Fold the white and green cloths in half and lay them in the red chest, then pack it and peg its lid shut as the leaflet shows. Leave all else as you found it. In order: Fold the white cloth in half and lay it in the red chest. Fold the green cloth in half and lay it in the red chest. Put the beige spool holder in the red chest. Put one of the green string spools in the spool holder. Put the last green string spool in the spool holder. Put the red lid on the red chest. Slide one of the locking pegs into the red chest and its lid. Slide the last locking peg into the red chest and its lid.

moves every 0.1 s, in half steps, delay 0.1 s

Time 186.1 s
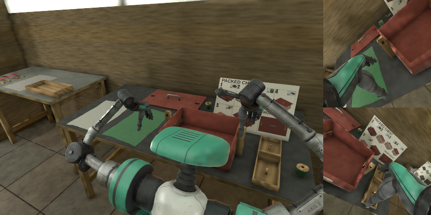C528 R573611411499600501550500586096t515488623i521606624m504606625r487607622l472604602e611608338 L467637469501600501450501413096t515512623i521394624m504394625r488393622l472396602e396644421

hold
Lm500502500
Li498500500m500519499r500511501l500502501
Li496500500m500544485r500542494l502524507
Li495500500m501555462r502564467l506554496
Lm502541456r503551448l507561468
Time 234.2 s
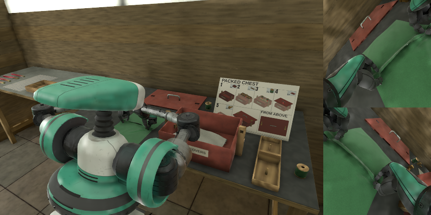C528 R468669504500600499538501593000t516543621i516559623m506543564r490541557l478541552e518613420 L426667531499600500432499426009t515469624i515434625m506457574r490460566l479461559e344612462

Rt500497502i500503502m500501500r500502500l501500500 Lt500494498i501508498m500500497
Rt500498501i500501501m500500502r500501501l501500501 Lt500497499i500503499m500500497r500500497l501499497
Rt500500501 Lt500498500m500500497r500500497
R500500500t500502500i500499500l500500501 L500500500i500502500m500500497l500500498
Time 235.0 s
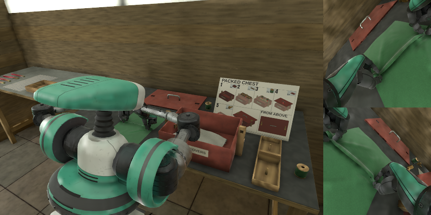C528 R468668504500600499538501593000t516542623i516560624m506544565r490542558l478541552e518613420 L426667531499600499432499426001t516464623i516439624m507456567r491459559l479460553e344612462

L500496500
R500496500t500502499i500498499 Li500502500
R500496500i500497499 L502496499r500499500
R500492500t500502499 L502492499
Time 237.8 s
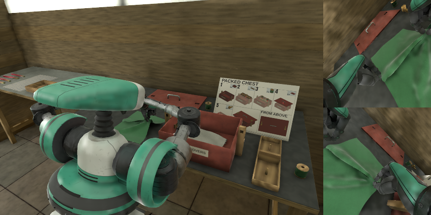C528 R468654504500600499538501593000t516542623i516559624m506544565r490542558l478541552e518608420 L427653533499600499432499426000t515459624i517447626m507456569r490459561l478460555e345610463

R500544500 L541532562502500499500t500520500i498480500m499500505
R499540498e500514500 L540530560r500500502l500500502
R499536498e500510500 L537528557m500500502r500500502
R500520500 L526528543t500502500r500500502
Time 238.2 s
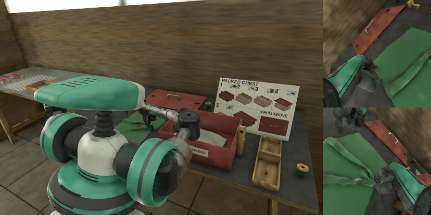C528 R468664504500600498538501593000t516542623i516559624m506544565r490542558l478541552e518612420 L435659546499600499432499426020t515477624i515429626m506456574r490459563l478460557e357612471

L517528527l500501501e530504513
L507528512r500501501e514502505
L502528503502500499500r500501501
L511520504502506499500i500501499l501500501
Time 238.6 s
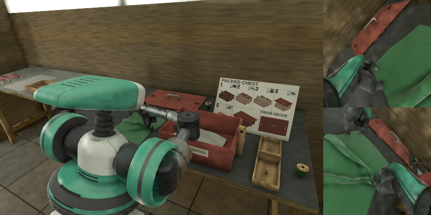C528 R468666505500600499538501593000t516542623i516559624m506544565r490542558l478541552e518612420 L440665552499600499432499426023t515479624i515426626m506456574r490459565l478460559e364613475

L524506512502514499500t500499500l501500501
L532504516500518500500
L535502517500518500500
R500500500 L535502514500518500500
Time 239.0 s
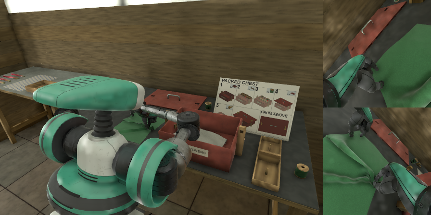C528 R468666504500600499538501593000t516542623i516559624m506544565r490542558l478541552e518612420 L443668554500600500427500432022t515480624i515430625m507456574r490460566l479461560e369615477

L534502512500518500500t501494499i500503500m500500498r500500499l500500499
L531502512500516500500t501493499i500504500m500500497r500500497l500500497
L527498510500514500500m500500497
L518478504500510500500t500494499i500501500m500500497r500500497
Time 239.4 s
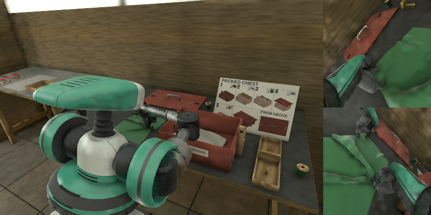C528 R468666504500600499538501593000t516542623i516559624m506544565r490542558l478541552e518612420 L450668557500600500419500442018t515478624i516434624m507456572r490460565l479461558e378616479

L502458496500502500500t500497500i500499500r500500498l501500498
L476454478502492499500t500504501i500495501m500500499r500500499l501500499
L454470457500484500500t499514501i499486501m500500502r500500502l500500502e417480479
L440484445500482500500t499520501i499481501r500499504l500501503e406482470
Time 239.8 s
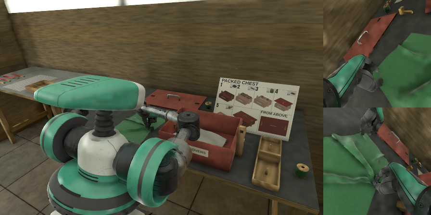C528 R468666504500600499538501593000t516542623i516559624m506544565r490542558l478541552e518612420 L451661556500600500418500443014t515473624i516433625m507456570r490460562l479461556e377614479

L437492442499480498500t500516500i500484500m500500504e408488463
L440492442499480498500r500500502l500500502
L445494446498482501500i500497500
L458492459498486501500
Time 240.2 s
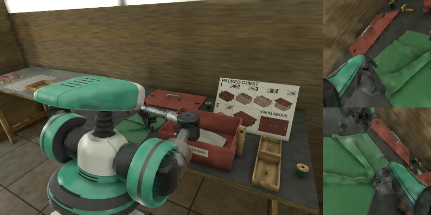C528 R468667504500600499538501593000t516542623i516559624m506544565r490542558l478541552e518613420 L438659544500600501427501432043t515493624i515413625m507457574r490460566l479461559e357611471

L469494471498490501500
L483498483
L492500493500498500500
hold
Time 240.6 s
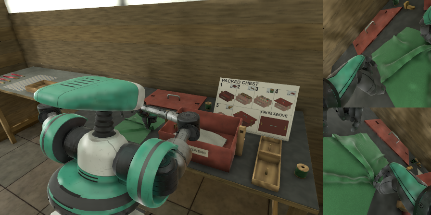C528 R468666504500600499538501593000t516542623i516559624m506544565r490542558l478541552e518613420 L431658538500600500432500426044t515494624i515413626m507456574r490460566l479461560e349611466

hold
L500498500
hold
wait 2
L490514493498500501500t500496500i500504500
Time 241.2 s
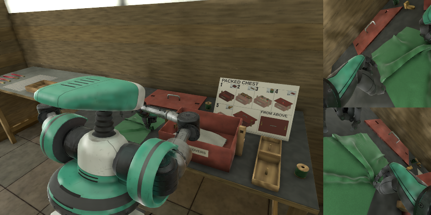C528 R468666504500600499538501593000t516542623i516559624m506544565r490542558l478541552e518613420 L430658538500600500432500426044t515494624i515413626m507456574r490460566l479461560e349611466

L479528488
L479534488498500501500
L487530492t500495500i500503500m500500499r500500499l500500499
L495528496t500499500i500501500m499500500r499500500l501500500
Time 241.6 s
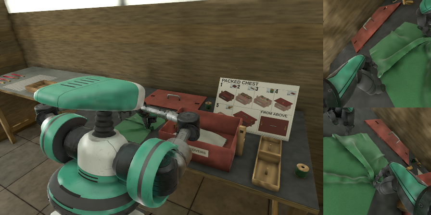C528 R468666504500600499538501593000t516542623i516559624m506544565r490542558l478541552e518613420 L427664536499600499433499426039t515490624i515416626m507456574r490460566l479461560e346612464

L499526498t500496500i501504500r500500499l500500499
L499518498t500502500i500499500m500500501r500500501l500500501
hold
hold
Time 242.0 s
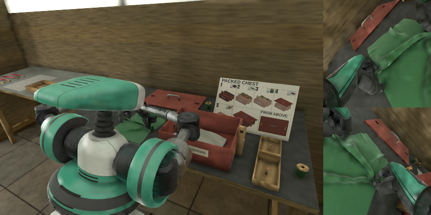C528 R468666504500600499538501593000t516542623i516559624m506544565r490542558l478541552e518613420 L427667536499600500433499426036t515488624i515418626m506457574r490460566l478461560e346613464

Lt500501500i500498500
Lt500497500i500502500
L499502498t500491500i500508500
L496502495t500488500i500512500
L497502492t500489500
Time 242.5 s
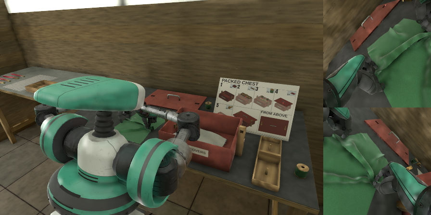C528 R468666504500600499538501593000t516542623i516559624m506544565r490542558l478541552e518613420 L427667535500600500432500426031t515485624i515420626m506456574r490460567l478461560e346613463

L494502489t500490500i501513500
L493502488t500499500i501505499r500500499l500500499
L494502489t500494499i501511498m500500498r500499498l501500498
L496502488t501488497i502516496m500500497r500500497l501500497
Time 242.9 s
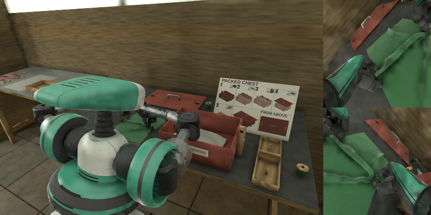C528 R468666504500600499538501593000t516542623i516559624m506544565r490542558l478541552e518613420 L426667534499600500433499426018t515475624i515429626m506456574r490460566l478461560e345613462

L496502488497500500500t501487497i502516497m500500497r500500497
L496500491t501490497m500500497r500500497l501500497
L496498491t500494499i501506499m500500497r500500497
L497498490t500496499i500504499m500500497r500500497l501500498
